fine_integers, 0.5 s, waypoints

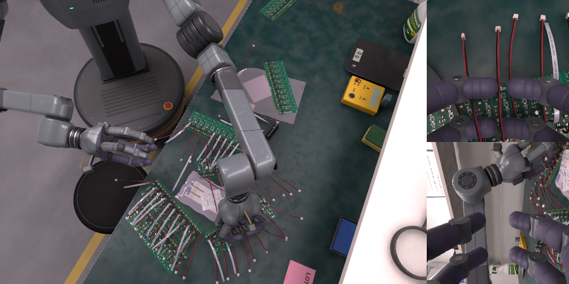R 686 51 179, 50 87 0, 0 0 -100, 24, tips 22 -22 176, 22 21 176, -22 21 176, -22 -21 176. L 953 244 16, 43 1 -90, 3 -100 0, 7, tips 22 17 153, 22 -10 152, -22 -10 152, -22 10 152. Camera 1043 115 1006, -36 13 -92, 32 95 1
68649,5121,17866,-15363,4084,-4117,2391,2211,-2162,17589,2211,2149,17579,-2211,2148,17578,-2211,-2146,17578,95272,24439,1572,-30584,-463,-6960,748,2211,1708,15325,2211,-960,15150,-2211,-1024,15167,-2211,1034,15179

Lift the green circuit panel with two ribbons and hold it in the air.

68675,5137,17847,-15365,4085,-4115,2409,2211,-2154,17621,2211,2196,17606,-2211,2196,17606,-2211,-2194,17605,95283,24449,1409,-30550,-453,-6975,2264,2211,1849,15736,2211,-2189,15809,-2211,-2263,15849,-2211,1736,15585
